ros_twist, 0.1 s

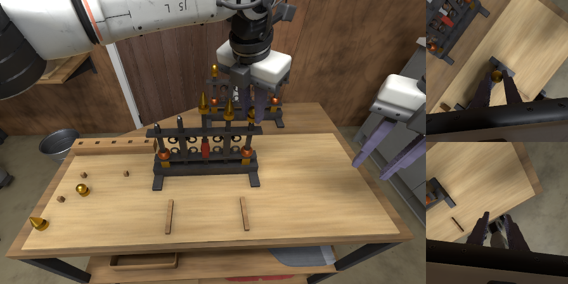R 369 -330 220, 0 1 -100, -65 -76 -1, 38. L 525 -121 236, 19 -20 -96, -71 -70 0, 26. Base. Head -3 46. Camera 151 -4 531, 69 -4 -72, -5 -100 0

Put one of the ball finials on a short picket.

right_twist: {linear: {x: 0.000, y: 0.000, z: 0.000}, angular: {x: 0.00, y: 0.00, z: 0.00}}
right_gripper: {position: 0.038}
left_twist: {linear: {x: 0.002, y: 0.000, z: -0.022}, angular: {x: 0.00, y: 0.00, z: 0.00}}
left_gripper: {position: 0.000}
cmd_vel: {linear: {x: 0.000, y: 0.000}, angular: {z: 0.00}}
head: {pan: 0.00, tilt: 0.00}
